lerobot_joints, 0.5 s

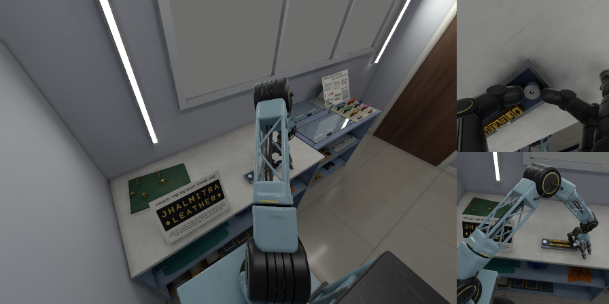R joints 34 59 -22 87 34 42 58, 568 -546 837, 3 4 -100, -64 -77 -5, 23, tips 0 -24 158, 30 107 170, 0 22 160, -30 108 171. Torso joints 575. Base. Camera 10 160 1731, 62 -37 -69, -52 -86 0
{"j1.pos": 33.7, "j2.pos": 58.5, "j3.pos": -22.0, "j4.pos": 87.2, "j5.pos": 33.6, "j6.pos": 41.9, "j7.pos": 57.5, "grip.pos": 15, "thumb_x.pos": 0.0, "thumb_y.pos": -24.4, "thumb_z.pos": 157.7, "index_x.pos": 30.3, "index_y.pos": 107.0, "index_z.pos": 170.5, "middle_x.pos": 0.0, "middle_y.pos": 21.7, "middle_z.pos": 160.0, "ring_x.pos": -30.3, "ring_y.pos": 107.5, "ring_z.pos": 170.6, "t1.pos": 574.7, "forward.pos": 0.0, "left.pos": 0.0, "turn_left.pos": 0.0}

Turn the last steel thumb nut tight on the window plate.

{"j1.pos": 40.6, "j2.pos": 57.9, "j3.pos": -10.5, "j4.pos": 84.3, "j5.pos": 15.0, "j6.pos": 42.5, "j7.pos": 11.2, "grip.pos": 15, "thumb_x.pos": 0.0, "thumb_y.pos": -24.0, "thumb_z.pos": 157.8, "index_x.pos": 30.3, "index_y.pos": 122.7, "index_z.pos": 158.2, "middle_x.pos": 0.0, "middle_y.pos": 21.8, "middle_z.pos": 160.0, "ring_x.pos": -30.3, "ring_y.pos": 122.4, "ring_z.pos": 158.4, "t1.pos": 574.7, "forward.pos": 0.0, "left.pos": 0.0, "turn_left.pos": 0.0}
